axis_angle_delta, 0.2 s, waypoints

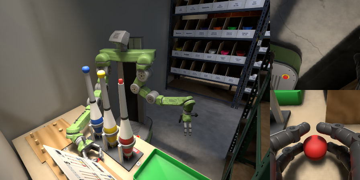R 730 93 651, 33 90 -28, 94 -35 1, 8, tips 18 -14 143, 18 10 142, -18 24 146, -18 -25 146. L 187 561 532, 0 0 -100, 94 33 0, 126, tips 18 74 147, 18 -74 147, -18 -74 147, -18 74 147. Base. Camera 1125 483 1341, -84 -31 -45, -32 95 -5

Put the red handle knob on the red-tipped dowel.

right position: -0.1 -0.1 4.2; rotation: 0.03 0.80 0.60 0.4; gripper: 0.0; thumb: 0.0 -0.2 0.1; index: 0.0 0.2 0.1; middle: 0.0 -1.3 -0.3; ring: 0.0 1.3 -0.3
left position: 0.0 0.0 0.0
base: 0.0 0.0 0.0
